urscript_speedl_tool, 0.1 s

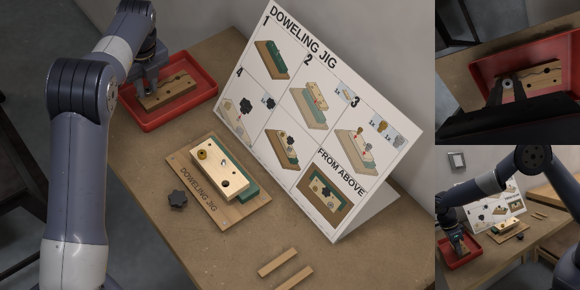R -169 1018 878, 0 100 1, 82 0 58, 23. Base. Camera 1055, 0 82 58, 100 0 0

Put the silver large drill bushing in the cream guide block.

speedl(in_tool([0.002, -0.002, -0.051, 0.00, 0.00, 0.00]), a=5)
rq_move(255)
set_base([0.000, 0.000, 0.00])
